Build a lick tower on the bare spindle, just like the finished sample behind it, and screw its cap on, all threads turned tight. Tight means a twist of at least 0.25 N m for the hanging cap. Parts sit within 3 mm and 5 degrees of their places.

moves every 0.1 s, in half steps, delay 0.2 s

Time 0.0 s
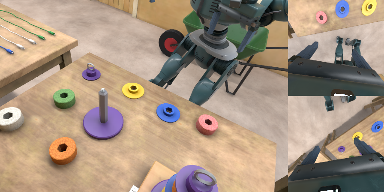C546 R511565452500600500559500419110e495522525 L579571391500600500441500581110e652512377

hold
B504500504
B514502514
B527504528
B541505542
B551507552
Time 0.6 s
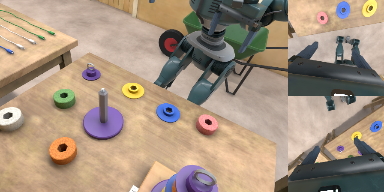C546 R510565448500600499561500421110e493522522 L579571388500600499439500579110e652512377

B558509559
B562510563
B562509565
B559509562
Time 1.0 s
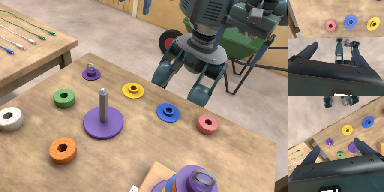C546 R502565417500600500573500431110e475522491 L580571368500600500427500569110e654512370

B553508555
B544507545
B532504533
B518502519
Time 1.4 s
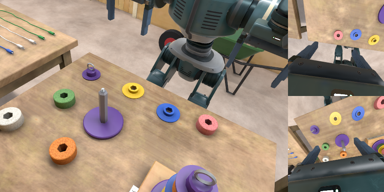C546 R499565381500600500584500445110e460522448 L584571347500600500417500555110e658512361

hold
hold
hold
hold
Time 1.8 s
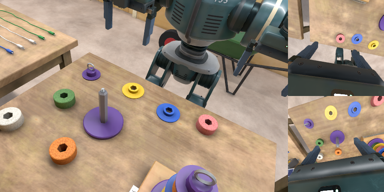C546 R500565371500600500586500449110e456522431 L586571342500600500414500551110e659512358

hold
hold
hold
R492510501501506496482 L519496507
R482522502503514490500 L537494511
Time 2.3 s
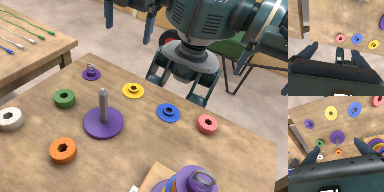C546 R500565372500600500586500449110e456522432 L587571342500600500414500551110e659512359

R471532504504522486500 L543492512
R465538505504526484500 L537494511
R459544505504528482500 L521496507
R459546505505530480500
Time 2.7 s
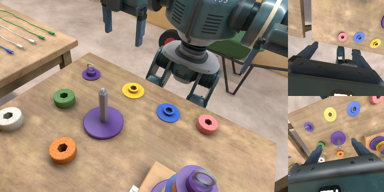C546 R496569372506600501581496441092e453525434 L593570344500600500414500551110e665516361

R459544505507530481500
R459544503507530481500
R457544502505532480500
R459544503505532480500e484528532
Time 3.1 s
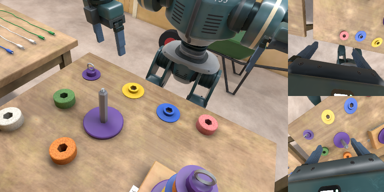C546 R488578373520598502565488425092e448533441 L595569345500600500414500551110e668519362

R459544505505530480500 L500500500
R457544502505530480500
R457544502507530481500
R457544502507530481500
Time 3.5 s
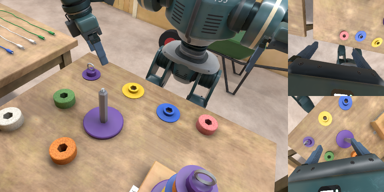C546 R479588373535594499544483412092e444540447 L595569345500600500414500551110e668519362

R459544503505530480500
R459542503505530480500
R458542500505530480500
R456542500504532482500
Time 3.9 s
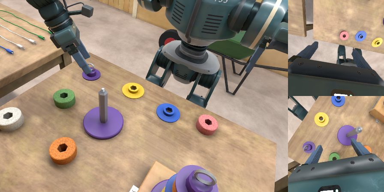C546 R470597374548588494521482404092e442547453 L595569344500600500414500551110e668519362

R458544500506530483500
R458544500507530481500
R458542500505530480500
R456542500505532480500
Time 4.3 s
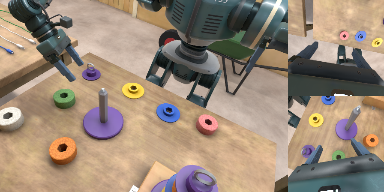C546 R461606374557581486496485401092e441554456 L595569345500600500414500551110e668519362

R456542500505532480500
R456542500505530480500
R458540500504528482500
R462536501504526484500e501514494
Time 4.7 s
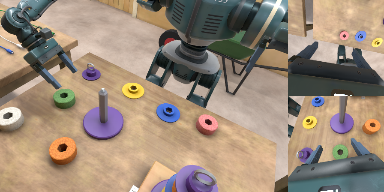C546 R451615374564572474472491404092e440560458 L595569345500600500414500551110e668519362

R472528500504520488500e501510494
R482516500503512492500
R490510499503506496500
R494504499500504498500
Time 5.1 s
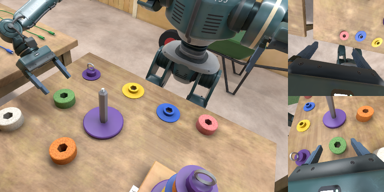C546 R443623374567565464454498411092e441563457 L595569344500600500414500551110e668519362

hold
hold
hold
R509518495
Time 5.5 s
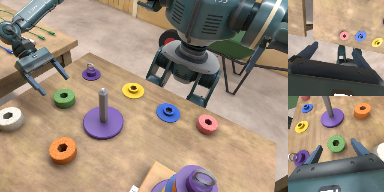C546 R442624374567564462451500413092e441565456 L595569344500600500414500551110e668519362

R517536492
R524550489
R526552489500500502500
R523548491
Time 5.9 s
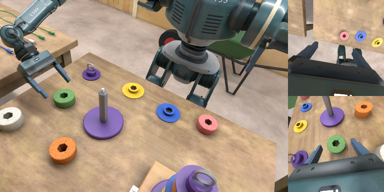C546 R444628373567564463451500413092e441566456 L595569345500600500414500551110e668519362

R517538494500500502460
R508522497500500500460
R502508498500500500460
R500502500500500500460
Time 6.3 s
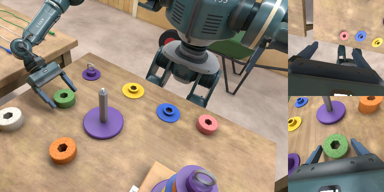C546 R448638371567565463451500413088e442570453 L595569344500600500414500551110e668519362

R500500500500500500490
R500500500500500500490
R500500500500500500490
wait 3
R500474500500498500500
R504444499500496500500
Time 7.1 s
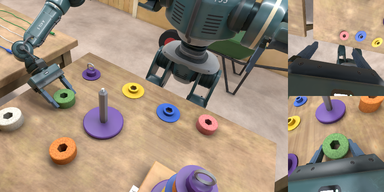C546 R449639371567564463451500413073e442571453 L595569344500600500414500551110e668519362

R511414491500494500500
R522398487500492500500
R533392480500492498500e496454501
R542396475500492498500e499452496
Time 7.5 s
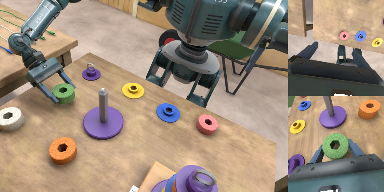C546 R450629371567565464453500412073e441567455 L595569344500600500414500551110e668519362

R548400470500492500500
R553402469500492500500
R564414462498490498500
R577432456498490498500
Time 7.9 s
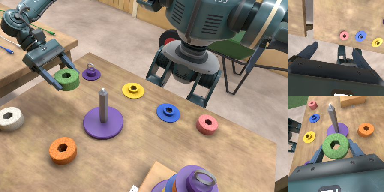C546 R459604365570565469459500409073e441555453 L595569344500600500414500551110e668518362

R584458449500490498500
R584478449500492500500e514486443
R568492457498494500500e514486457
R548500472e510492471
